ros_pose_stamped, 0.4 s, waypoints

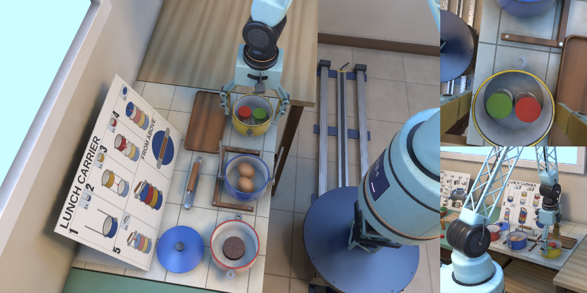R 535 -131 892, 0 0 -100, 100 -1 0, 142. Camera 542 559 1836, 7 -50 -86, -99 -15 1
pose: {position: {x: 0.5346, y: -0.1311, z: 0.8921}, orientation: {x: -0.709, y: -0.705, z: 0.000, w: 0.000}}
gripper: {position: 0.1421}

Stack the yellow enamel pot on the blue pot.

pose: {position: {x: 0.5347, y: -0.1312, z: 0.8916}, orientation: {x: -0.709, y: -0.705, z: 0.000, w: 0.000}}
gripper: {position: 0.1121}
